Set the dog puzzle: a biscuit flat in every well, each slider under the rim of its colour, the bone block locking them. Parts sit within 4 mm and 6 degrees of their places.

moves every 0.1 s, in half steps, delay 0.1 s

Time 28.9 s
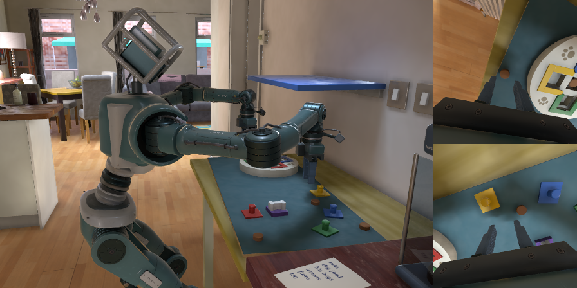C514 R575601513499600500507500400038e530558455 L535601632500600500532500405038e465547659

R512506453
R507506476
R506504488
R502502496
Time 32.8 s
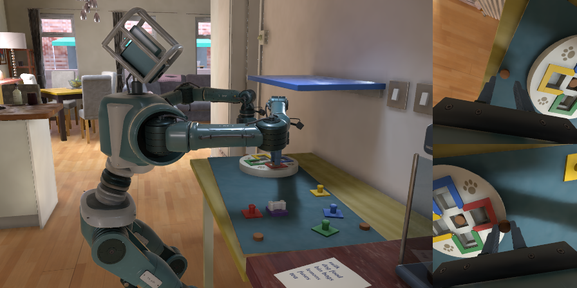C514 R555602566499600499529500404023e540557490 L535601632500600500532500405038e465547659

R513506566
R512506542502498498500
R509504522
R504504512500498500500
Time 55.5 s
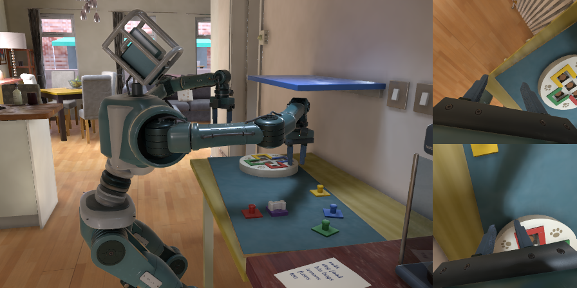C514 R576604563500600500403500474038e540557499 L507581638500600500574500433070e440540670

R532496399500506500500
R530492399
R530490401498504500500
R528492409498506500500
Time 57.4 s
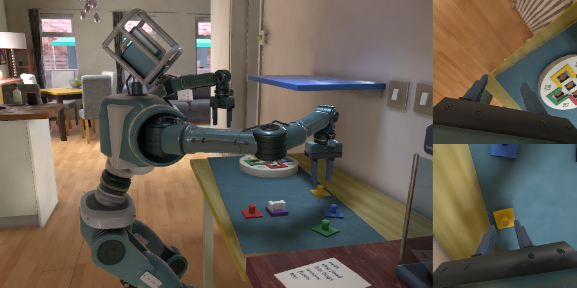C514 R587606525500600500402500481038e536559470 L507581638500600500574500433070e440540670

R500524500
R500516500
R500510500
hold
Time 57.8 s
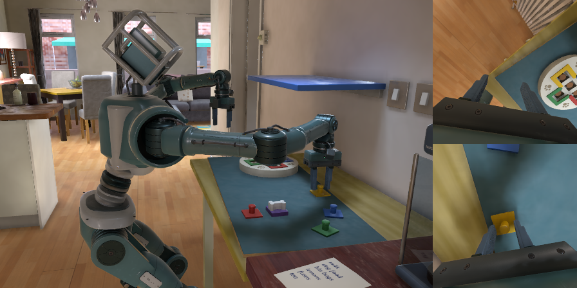C514 R587612525500600500402500481038e536561469 L507581638500600500574500433070e440540670

R500500500
R500500500500500500473
hold
hold
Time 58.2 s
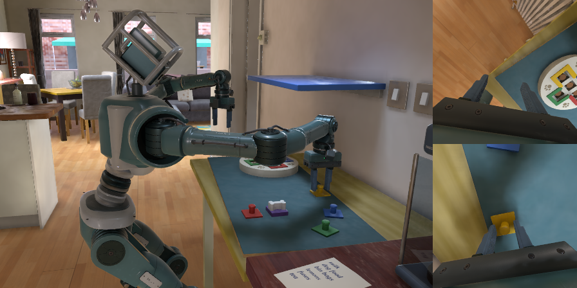C514 R587613525500600500402500481032e536561469 L507581638500600500574500433070e440540670

hold
hold
hold
R498496502500500500491
R498484502
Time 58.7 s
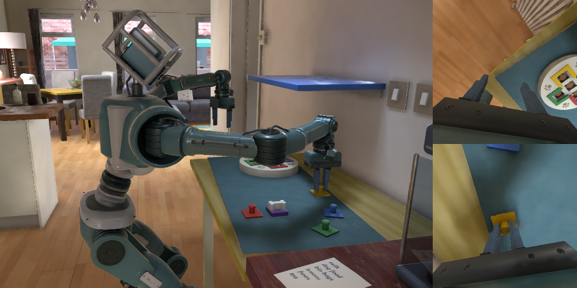C514 R587613525500600500402500481019e536561469 L507581638500600500574500433070e440540670

R492470506
R471460525
R448460546500498500500
R430464563
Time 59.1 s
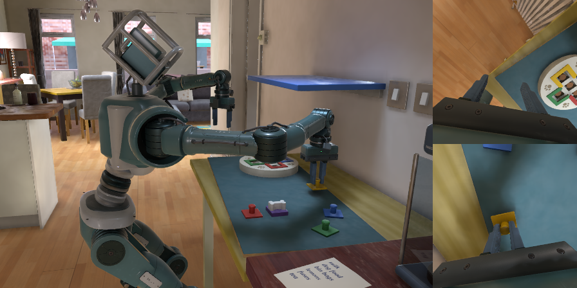C514 R583607528500600500402500481018e536559469 L507581638500600500574500433070e440540670

R421474571500496502500
R417482575500496502500
R419486577
R425488581500498500500
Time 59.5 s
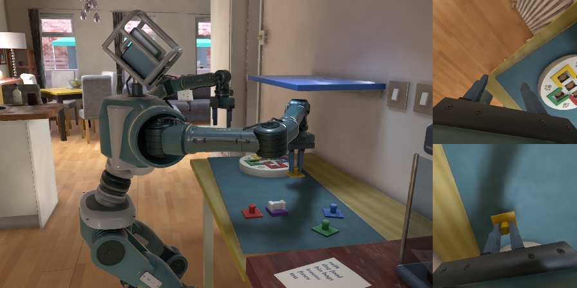C514 R567601543500600500402500478018e537557473 L507581638500600500574500433070e440540670

R431490587500496500500
R444494596500496500500
R458498602500496502500
R476500607
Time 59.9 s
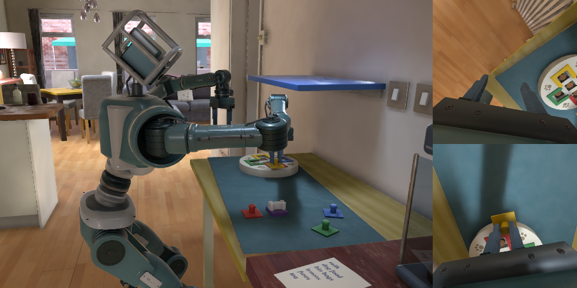C514 R554600561500600499403500476018e539556486 L507581638500600500574500433070e440540670

R490502608500496500500
R500504604
R508506594
R511508568
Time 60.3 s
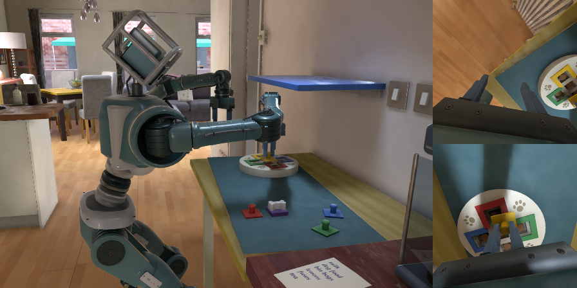C514 R551600583499600499403499474018e539555508 L507581638500600500574500433070e440540670

R508508542502498498500
R507506522
R504504512
R502502506
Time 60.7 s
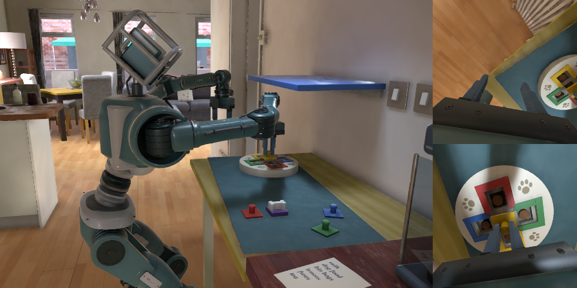C514 R553601591500600499404500473018e536555518 L507581638500600500574500433070e440540670

hold
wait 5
R500506498 Le498492502
R500512498500502500500
R500516498
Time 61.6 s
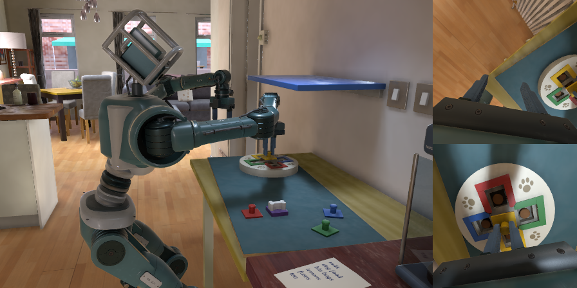C514 R553602592500600499404500473018e536555519 L507581638500600500574500433070e440539670

R500518500
R500516500
R496514500
R496510500
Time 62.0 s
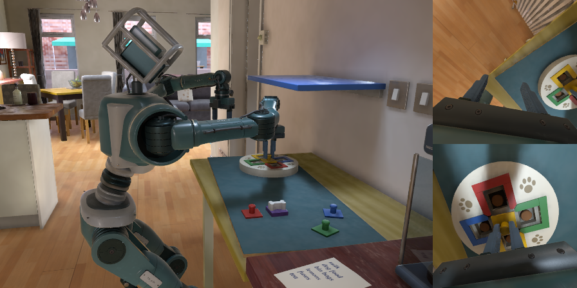C514 R553605592500600500403500474018e536556518 L507581638500600500574500433070e440539670

R498506500
R498502504
R496502508
R495502518500496500500
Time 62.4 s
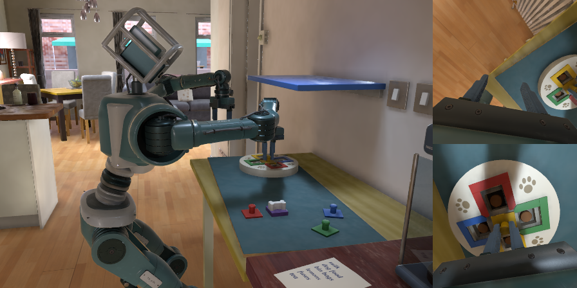C514 R552607592500600500403500474018e536557518 L507581638500600500574500433070e440539670

R493502528500494500500
R489502538500492500500
R490502540500492500500
R489502536
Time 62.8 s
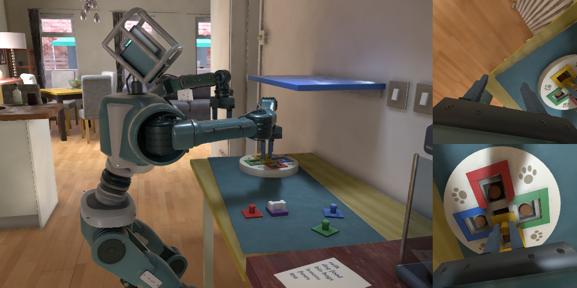C514 R551607597500600500404500471018e534557524 L507581638500600500574500433070e440539670

R489500532
R493500524
R495500516
hold
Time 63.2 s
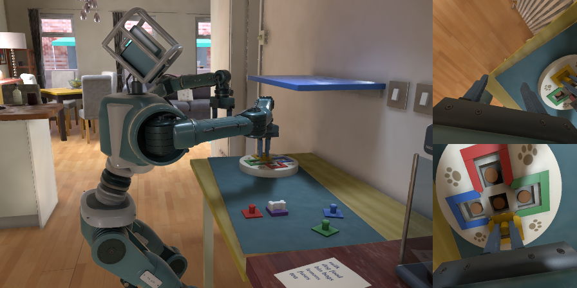C514 R549607603500600500405500469018e531557531 L507581638500600500574500433070e440539670

R498500504500500500510
hold
hold
hold
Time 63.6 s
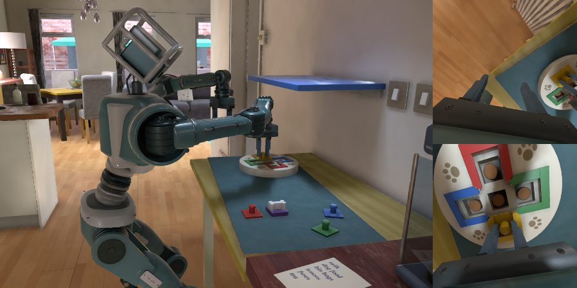C514 R549607604500600499405500469028e530557532 L507581638500600500574500433070e440539670

R500496500
R500478500
R500462496
R497462478
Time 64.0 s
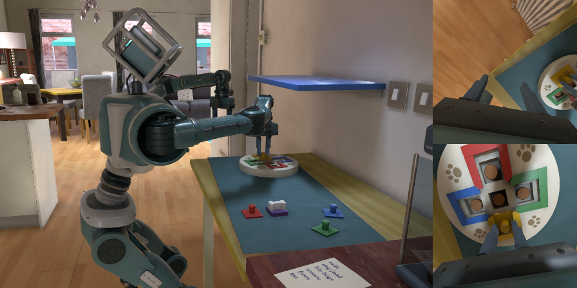C514 R549604604500600500405500469028e530556532 L507581638500600500574500433070e440539670

R492474456500500500511
R487490426
R482500405500502502500
R480504393500504502500
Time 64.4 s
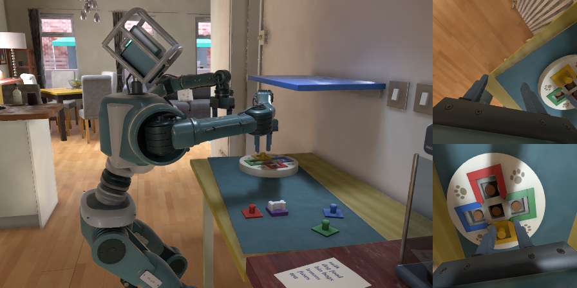C514 R547599593500600500405500469039e534553522 L507581638500600500574500433070e440539670

R478502391500504502500
R478500391500504500500
R480502391498504500500
R480502391498504502500
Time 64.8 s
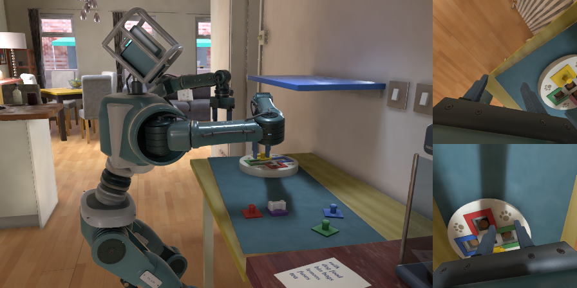C514 R543599571500600500404501471039e540555499 L507581638500600500574500433070e440539670

R480502391
R478500389500504502500
R478502389
R480502391498504500500
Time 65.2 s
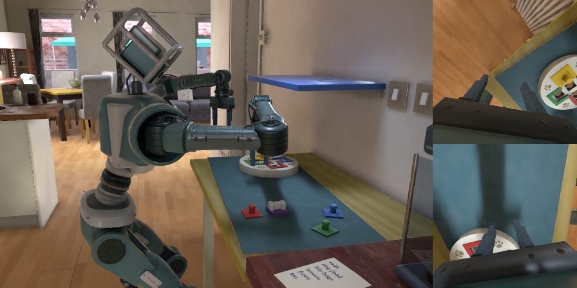C514 R538600548500600501403500474039e538556476 L507581638500600500574500433070e440539670

R480502391
R480500391498504502500
R480500391
R480500391500504500500
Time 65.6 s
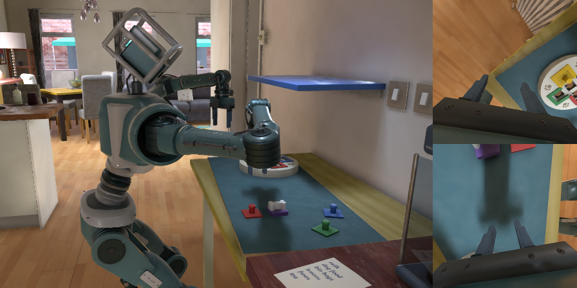C514 R534600526500600500403500476039e529558454 L507581638500600500574500433070e440539670

R478502391
R478502391498504500500
R480502393498504502500
R482504399
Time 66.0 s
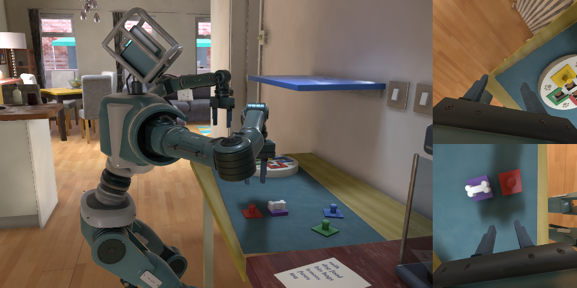C514 R530600503500600500402500479039e512559434 L507581638500600500574500433070e440539670

R483506411500502500500
R487508434
R492508458
R497506478
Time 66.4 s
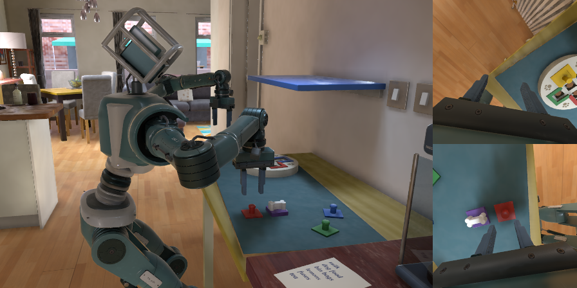C514 R527601487500600500402500480039e492558422 L507581638500600500574500433070e440539670

R500504488
hold
hold
R500500500
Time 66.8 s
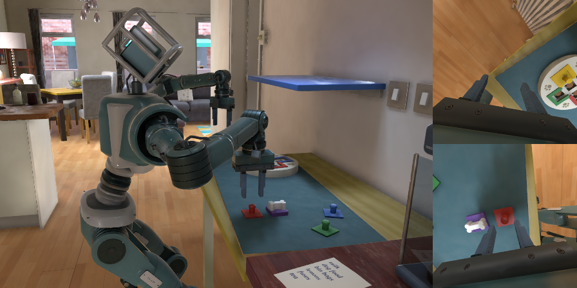C514 R527602484500600500402500480039e488558420 L507581638500600500574500433070e440539670

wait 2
R500512500
R500524502
R500536500
R500540500500502500500
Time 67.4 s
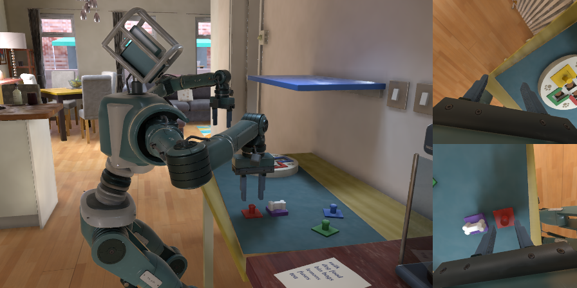C514 R527605484500600500402500480039e488558420 L507581638500600500574500433070e440539670

R500536500
R500524500
R500514500
R500508500
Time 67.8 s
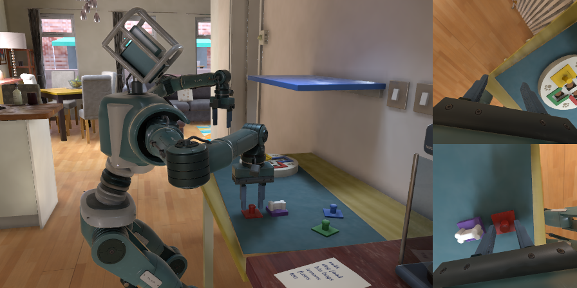C514 R527612484500600500402500481039e487558420 L507581638500600500574500433070e440539670

hold
R500502500
R500500500500500500472
hold
hold
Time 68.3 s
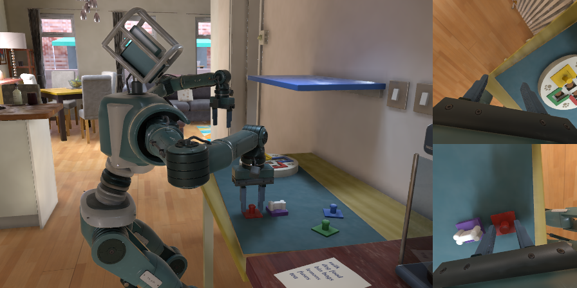C514 R527612484500600500402500481039e487558420 L507581638500600500574500433070e440539670

hold
hold
hold
R500498500
R498480500500500500491
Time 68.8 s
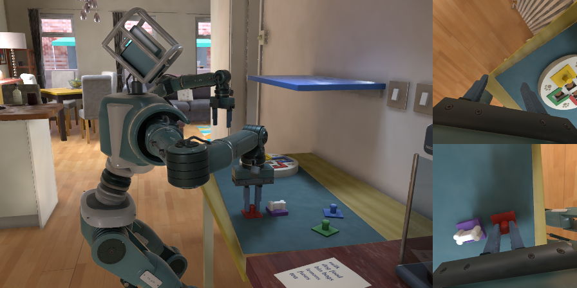C514 R527612484500600500402500481019e487558420 L507581638500600500574500433070e440539670

R498460504
R497450518
R498452540
R503462570500498502500
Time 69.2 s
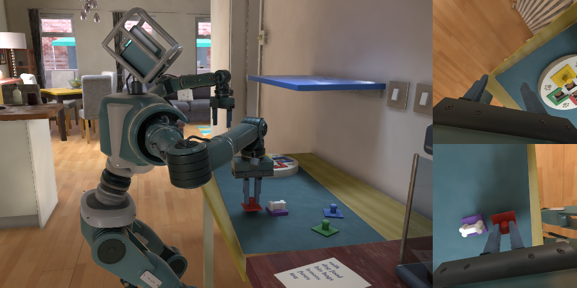C514 R526606486500600500402500481018e489558421 L507581638500600500574500433070e440539670

R510476596
R518488607500496500500e617498575 Le500500500
R526494609e607490584
R530496607e596490588
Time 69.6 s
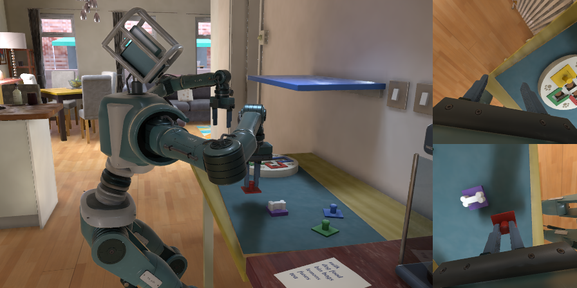C514 R528600503499600500402499479018e509559432 L507581638500600500574500433070e440539670

R530500607502498500500
R530500607
R532500609502496500500
R532500609
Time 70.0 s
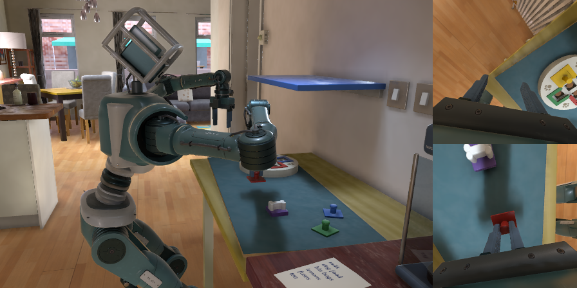C514 R534600526499600500402499478018e528557452 L507581638500600500574500433070e440539670

R532500607500498500500
R532500607
R532498607502498498500
R532498607502496498500
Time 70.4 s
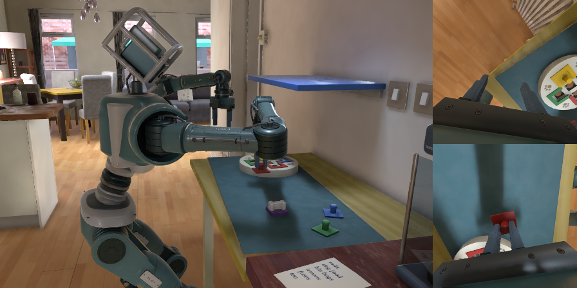C514 R541600548499600499403498477018e537557474 L507581638500600500574500433070e440539670

R532498605
R532500607
R534500605502498500500
R532502599502496500500
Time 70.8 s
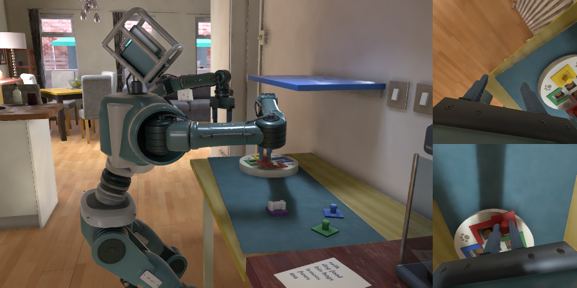C514 R547600570499600499403499475018e540556496 L507581638500600500574500433070e440539670

R527506589
R521508565
R516508539
R511506520
